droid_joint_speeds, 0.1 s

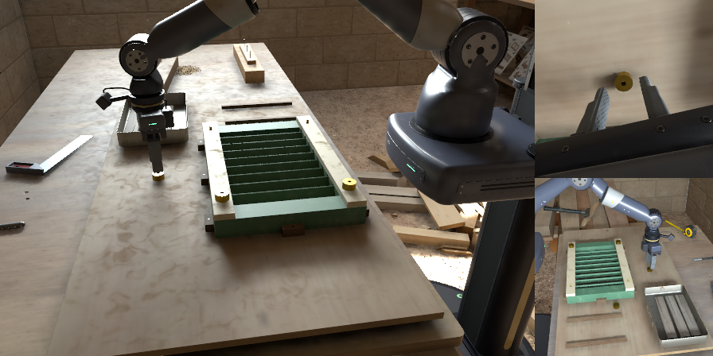R joints 7 68 49 0 63 -18, 668 -78 71, -1 0 -100, 18 -98 0, 42. Torso joints 519. Base. Camera 564 835 520, -13 -87 -48, -99 15 0

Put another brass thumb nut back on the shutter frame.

[0.00, 0.01, -0.01, 0.00, 0.00, 0.00, 0.62, -0.001, 0.000, 0.000, 0.00]
